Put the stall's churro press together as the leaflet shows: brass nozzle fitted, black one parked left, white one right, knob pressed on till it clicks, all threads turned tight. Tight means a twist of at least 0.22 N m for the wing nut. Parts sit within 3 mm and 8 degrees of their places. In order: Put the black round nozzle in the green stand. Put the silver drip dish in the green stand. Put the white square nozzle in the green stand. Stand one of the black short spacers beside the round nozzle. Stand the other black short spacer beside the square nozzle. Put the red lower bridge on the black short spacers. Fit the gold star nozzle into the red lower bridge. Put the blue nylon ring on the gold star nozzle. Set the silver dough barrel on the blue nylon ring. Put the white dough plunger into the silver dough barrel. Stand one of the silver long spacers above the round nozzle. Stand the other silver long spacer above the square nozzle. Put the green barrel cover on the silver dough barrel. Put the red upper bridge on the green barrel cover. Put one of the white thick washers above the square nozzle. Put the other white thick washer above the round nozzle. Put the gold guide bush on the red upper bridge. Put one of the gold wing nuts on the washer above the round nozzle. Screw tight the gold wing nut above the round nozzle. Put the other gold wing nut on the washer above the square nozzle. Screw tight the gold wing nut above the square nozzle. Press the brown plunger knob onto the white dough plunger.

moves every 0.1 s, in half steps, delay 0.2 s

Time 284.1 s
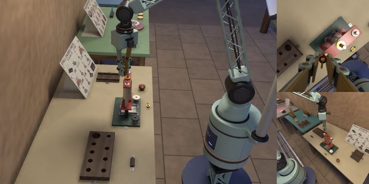C535 R488711600498600500578501563021e591571591

R506498500
hold
hold
hold
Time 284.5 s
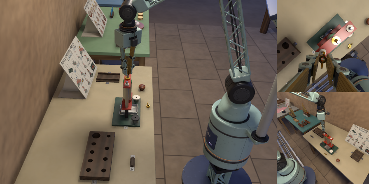C535 R492710601500600500578500562021e596569591

hold
R500508500
R500520500
R500536500
R500546500
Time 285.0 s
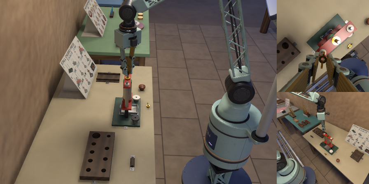C535 R492710601500600500578500562021e595570591

R500542500
R500532500
R500520500
R500516500
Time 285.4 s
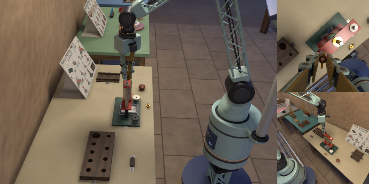C535 R492719601501600500578499562021e591571591

R502512499
R500510500
R500506500
hold
